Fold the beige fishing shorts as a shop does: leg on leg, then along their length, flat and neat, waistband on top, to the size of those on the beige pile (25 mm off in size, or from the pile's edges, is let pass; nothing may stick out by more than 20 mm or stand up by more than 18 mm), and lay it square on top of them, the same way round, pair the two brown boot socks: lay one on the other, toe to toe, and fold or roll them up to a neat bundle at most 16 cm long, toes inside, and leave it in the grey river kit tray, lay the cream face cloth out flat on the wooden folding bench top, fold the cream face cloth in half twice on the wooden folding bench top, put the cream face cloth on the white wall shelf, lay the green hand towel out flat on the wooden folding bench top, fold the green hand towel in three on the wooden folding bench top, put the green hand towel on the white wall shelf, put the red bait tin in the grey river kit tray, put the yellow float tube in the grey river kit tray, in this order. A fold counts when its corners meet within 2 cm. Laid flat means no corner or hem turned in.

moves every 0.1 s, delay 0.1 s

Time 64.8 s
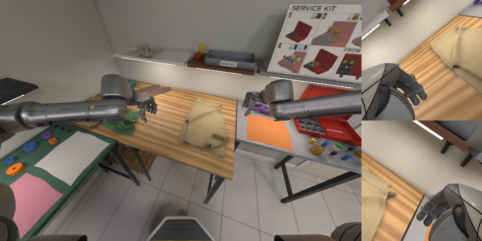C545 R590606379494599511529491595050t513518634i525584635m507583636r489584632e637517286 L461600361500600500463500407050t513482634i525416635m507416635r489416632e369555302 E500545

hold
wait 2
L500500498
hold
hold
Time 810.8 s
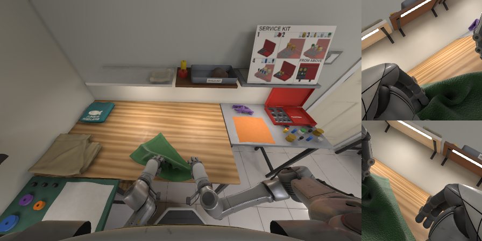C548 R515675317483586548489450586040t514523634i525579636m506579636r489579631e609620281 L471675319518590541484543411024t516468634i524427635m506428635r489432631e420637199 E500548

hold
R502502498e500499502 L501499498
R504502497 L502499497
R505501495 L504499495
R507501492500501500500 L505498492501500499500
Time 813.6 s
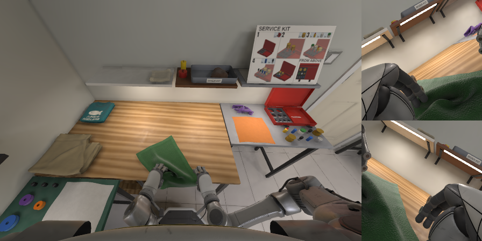C548 R522675304485585550492449586043t514520635i525579636m506579636r489579631e614621273 L476674306519588543484546413041t514479634i525421636m506421636r489421631e431631183 E500548

Rt501505500
Rt501505499 Lt500498500
hold
Rt501504499 Lt500498499
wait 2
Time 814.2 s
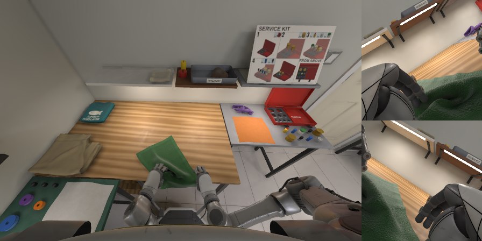C548 R522675304485585550492449586037t514526634i525579636m506579636r489579631e614621273 L476674306519588543484546413040t514477634i525421636m506421636r489421631e431631183 E500548

Rt500499500
hold
Rt500498501
Rt499497501
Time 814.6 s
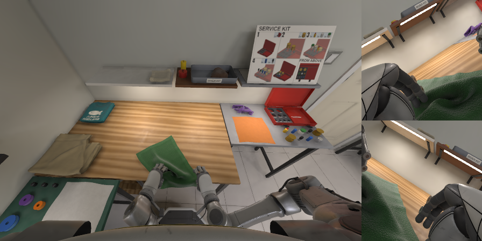C548 R522675304485585550492449585037t515526633i525579636m506579636r489579631e614621273 L476674306519588543484546413039t514477633i525421636m506421636r489421631e431631183 E500548

Lt500500501
Rt499496501
Rt499496500r500499500 Lt500502501i500499500m500499500r500499500
R499500498t499492500i500503500m500503500r500503500 L499497500t499506500i500496500m500495500r500495500
R499499497t498487500i500507500m500507500r500506500 L499494500t498511500i500492500m500492500r500492500
R499496497t497483500i500509500m500509500r500510500 L500492500t498515500i500490500m500490500r500490500
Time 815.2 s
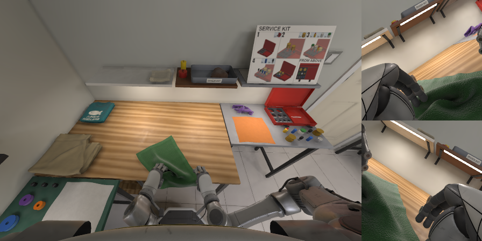C548 R522675304485585550492449585041t514523634i525580636m506580636r489581631e613621272 L476673306519588543484546413044t514479634i525419636m506418636r489418631e430631183 E500548

R500493498t497482499i500510500m500510500r500511500e501499503 L500491499t497517499i500489500m500489500r500489500
R500491498t498490500i500509500m500509500r500509500e501498504 L500489498t499508500m500493500r500493500
R500490499t500499500 L499487497t500501500
R499489498 L499486496
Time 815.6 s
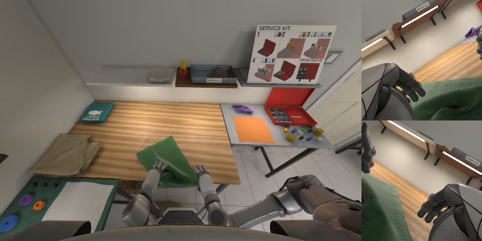C548 R522672303485585550492449585073t511504634i525592636m507592636r489593631e614621273 L476669305519588543484546413072t511495634i525407636m506407636r488406631e428631183 E500548

R499488497t501504500 L499487496t500497500
R499487496 L500487496
R499487496 L500486496
R499487496 L499486496
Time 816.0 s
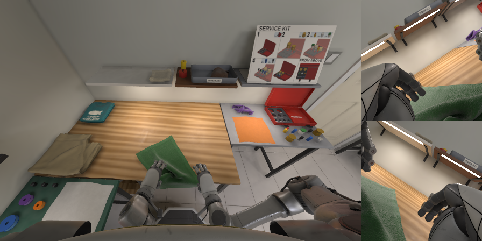C548 R522666302485585550492449585070t512508634i525594636m507594636r489594631e615620273 L476663304519588544484546413069t512492634i525406636m506407636r488406631e426630182 E500548

R499487496e500498502 L499487496e491498500
R499491497 L500491496e493499501
R499496499 L499496498e497500500
hold
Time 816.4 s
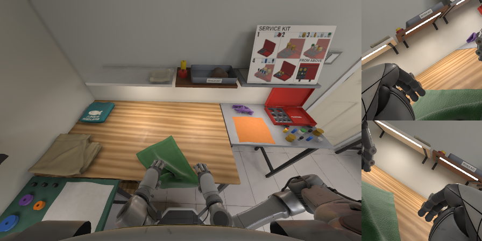C548 R522663301485585550492449585070t512508634i525594636m507594636r489594631e615620273 L476659303519588543484546413069t512492634i525406636m506407636r488406631e423629182 E500548

hold
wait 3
R499499498 L499500499
hold
hold
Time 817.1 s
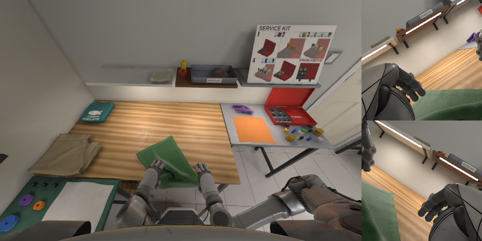C548 R522662301485585550492449585070t512508634i525594636m507594636r489594631e615620273 L475659303519588543484546413069t512492634i525406636m506407636r488406631e423629182 E500548

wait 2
L500502499499500501500e497500502
L500507496498499502500e491501505
L500513493498497504500e484501508
L500517490498495505500e478501512
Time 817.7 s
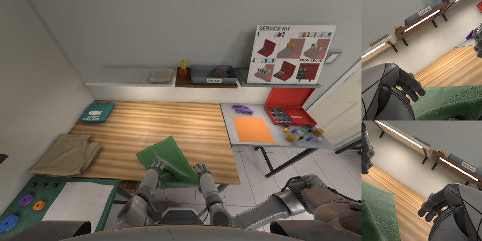C548 R521663301485585550492449585070t512508634i525594636m507594636r489594631e615620273 L475661302516589542484544412069t512492634i525406636m506407636r488406631e421629183 E500548

L498518488500494506500e472500515
L496517487503493507500e467500519
L494513486508493506500e464499522
L494508485513494504500e463496523
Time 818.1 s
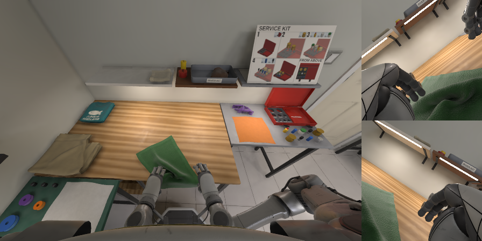C548 R521662301485585550492449585070t512508634i525594636m507594636r489594631e615620273 L474668297504589545489545412069t512492634i525406636m506407636r489406631e411630188 E500548

L495504484516496501500e465495524
L496500482518500498500e468493523
R500500499 L498497481518503496500e471493520
L500496482515505495500e477493517
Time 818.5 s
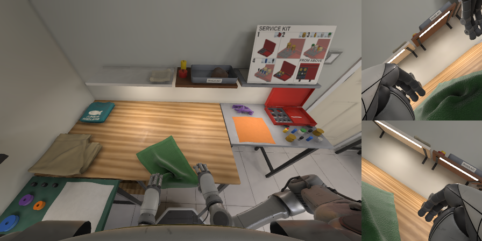C548 R522663301485585550492449585070t512508634i525594636m507594636r489594631e615620273 L472669291501575566492566425069t512492634i525406636m506407636r489406631e396628198 E500548

L500496485511506495500e483495513
L500497489507504497500e489496508
L500499495503502499500e495499504
hold
